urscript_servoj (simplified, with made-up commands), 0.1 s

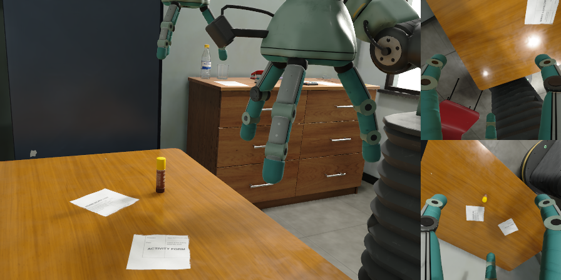R joints -12 134 3 94 -75 92 68, 403 -480 307, 0 0 -100, 0 100 0, 142, tips 0 -82 147, 71 41 147, -71 41 147. L joints 109 4 -97 76 -105 108 -54, 510 -41 231, 0 0 -100, 0 -100 0, 142, tips 0 82 147, 71 -41 147, -71 -41 147. Torso joints 246. Camera 810 235 341, -54 -80 -26, -83 55 6
right: servoj([-0.2068, 2.3339, 0.0468, 1.6426, -1.3034, 1.6069, 1.1792])
right: rq_move(0)
right: set_thumb([0.000, -0.082, 0.147])
right: set_index([0.071, 0.041, 0.147])
right: set_middle([-0.071, 0.041, 0.147])
left: servoj([1.9087, 0.0740, -1.6957, 1.3298, -1.8288, 1.8912, -0.9438])
left: rq_move(0)
left: set_thumb([0.000, 0.082, 0.147])
left: set_index([0.071, -0.041, 0.147])
left: set_middle([-0.071, -0.041, 0.147])
set_torso([0.246])

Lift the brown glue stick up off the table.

right: servoj([-0.2079, 2.3333, 0.0470, 1.6406, -1.3034, 1.6085, 1.1725])
right: set_thumb([0.000, -0.077, 0.147])
right: set_index([0.066, 0.039, 0.147])
right: set_middle([-0.066, 0.039, 0.147])
left: servoj([1.9051, 0.0750, -1.6920, 1.3270, -1.8253, 1.8906, -0.9416])
left: set_thumb([0.000, 0.077, 0.147])
left: set_index([0.067, -0.038, 0.147])
left: set_middle([-0.067, -0.039, 0.147])
